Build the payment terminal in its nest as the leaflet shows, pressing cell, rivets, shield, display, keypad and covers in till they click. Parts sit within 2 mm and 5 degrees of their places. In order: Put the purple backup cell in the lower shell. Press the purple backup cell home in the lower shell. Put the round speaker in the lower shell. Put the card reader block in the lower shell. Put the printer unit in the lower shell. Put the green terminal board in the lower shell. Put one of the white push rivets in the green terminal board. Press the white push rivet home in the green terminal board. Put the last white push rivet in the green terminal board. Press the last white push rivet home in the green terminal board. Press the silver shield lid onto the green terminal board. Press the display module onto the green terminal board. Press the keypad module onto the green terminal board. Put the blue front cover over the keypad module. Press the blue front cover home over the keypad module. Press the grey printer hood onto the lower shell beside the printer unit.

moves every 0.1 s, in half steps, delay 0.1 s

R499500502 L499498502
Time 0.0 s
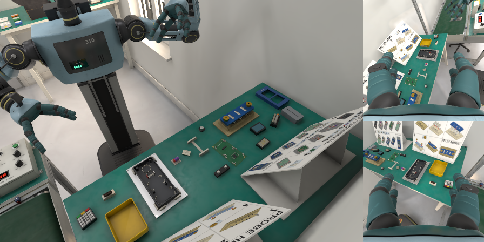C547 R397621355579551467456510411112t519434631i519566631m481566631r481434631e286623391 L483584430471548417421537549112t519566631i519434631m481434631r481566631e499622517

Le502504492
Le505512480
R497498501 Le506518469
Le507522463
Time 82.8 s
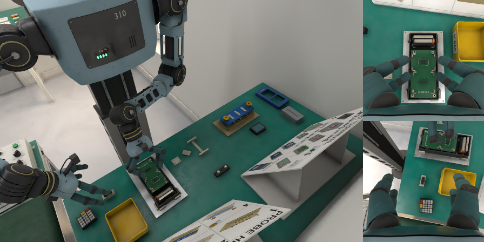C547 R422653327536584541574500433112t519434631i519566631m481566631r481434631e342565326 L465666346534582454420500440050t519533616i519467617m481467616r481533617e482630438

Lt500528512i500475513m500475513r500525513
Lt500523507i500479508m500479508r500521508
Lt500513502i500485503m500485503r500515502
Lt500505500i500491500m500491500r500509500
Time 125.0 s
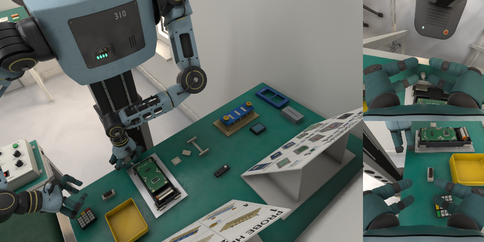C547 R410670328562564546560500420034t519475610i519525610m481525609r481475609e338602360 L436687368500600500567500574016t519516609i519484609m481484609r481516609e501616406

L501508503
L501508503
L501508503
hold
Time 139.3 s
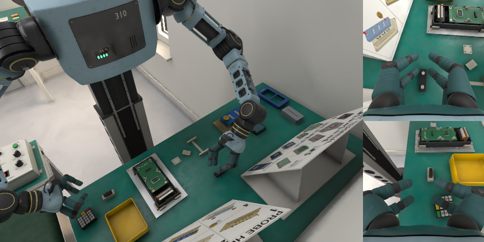C547 R410670328562564546560500420034t519475610i519525610m481525609r481475609e338602360 L522667351449574456435500576018t519517631i519483631m481483631r481517631e537607448

L501496503510508487500
L500498504508506490500
hold
hold
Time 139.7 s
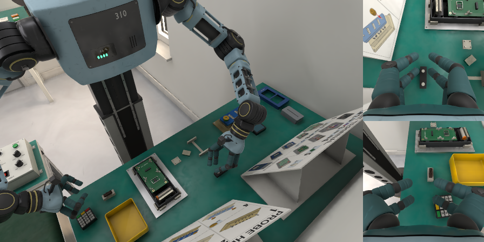C547 R410670328562564546560500420034t519475610i519525610m481525609r481475609e338602360 L522667351452580463438500579018t519517631i519483631m481483631r481517631e538606445

hold
hold
hold
L499514502500502500500
L497530501
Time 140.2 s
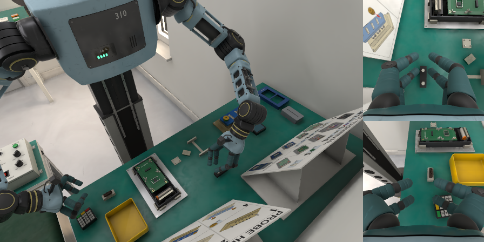C547 R410670328562564546560500420034t519475610i519525610m481525609r481475609e338602360 L522667351453580464439500579018t519517631i519483631m481483631r481517631e538606445

L497544501
L498548499
L500542500
L500532500498500499500
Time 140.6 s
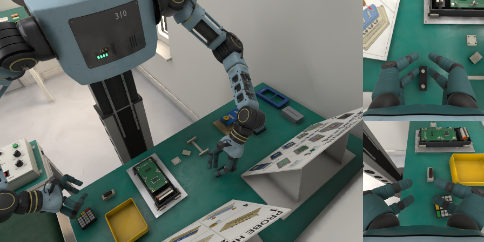C547 R410670328562564546560500420034t519475610i519525610m481525609r481475609e338602360 L522674351452580464440499580018t519517631i519483631m481483631r481517631e536607443

L499520502
hold
hold
Lt500494500i500505500m500506500r500495500
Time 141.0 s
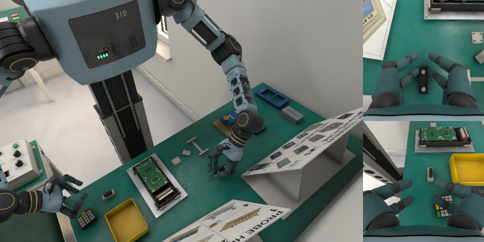C547 R410670328562564546560500420034t519475610i519525610m481525609r481475609e338602360 L522677351452580464440500580018t519517631i519483631m481483631r481517631e535609442

hold
Lt500494500i500505500
Lt500494500i500505500m500506500r500495500
Lt500494500i500505500m500506500r500495500
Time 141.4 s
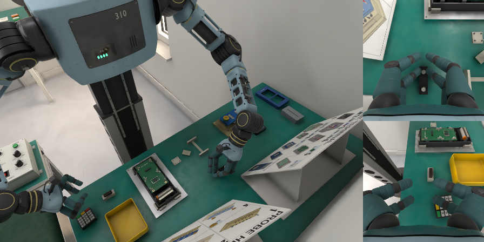C547 R410670328562564546560500420034t519475610i519525610m481525609r481475609e338602360 L522677351453580464440500580007t519511631i519488631m481489631r481513631e535609442

Lt500494500i500505500m500503500r500498500
L501496503i500505500m500500499r500500499
L501482503t500498499i500503499m500506498r500495498
L501464503t500495497i500507496m500511495r500490496
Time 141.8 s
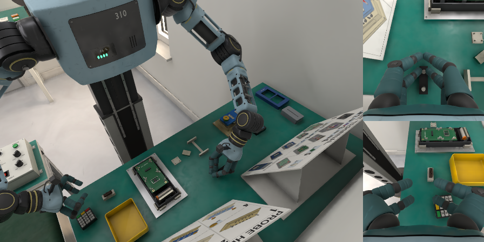C547 R410670328562564546560500420034t519475610i519525610m481525609r481475609e338602360 L522677351453580464440500580000t519506632i519492632m481490632r481512631e535609442

L499446502t500497498i500504497m500508497r500493498e520478509
L499440502
L499454502
hold
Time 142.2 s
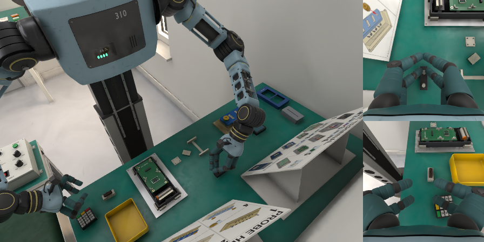C547 R410670328562564546560500420034t519475610i519525610m481525609r481475609e338602360 L522669351453580464440501580000t519505631i519492631m481491631r481511631e537606444

L499488502
hold
hold
hold
